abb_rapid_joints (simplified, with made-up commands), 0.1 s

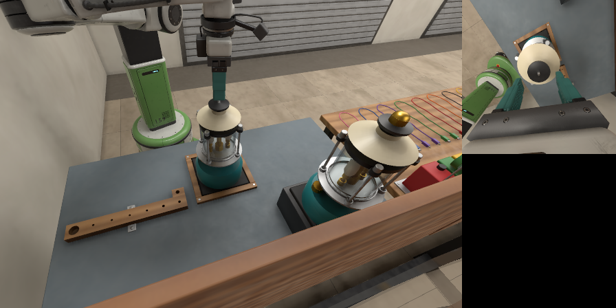R joints 60 103 -75 113 -72 98 -5, 699 -10 354, 0 0 -100, 87 -49 0, 66. Torso joints 447. Base. Camera 1107 -257 637, -54 39 -75, 55 83 4
MoveAbsJ [60.1,102.9,-75.2,113.0,-72.4,98.3,-4.9], v10, fine, tool0;
g_MoveTo 66.2;
Set_torso [447.0];
Set_base [0.0,0.0,0.0];

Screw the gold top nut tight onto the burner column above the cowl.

MoveAbsJ [60.2,103.4,-74.9,112.7,-71.9,98.4,-25.7], v30, fine, tool0;
Set_base [0.0,-0.1,0.0];
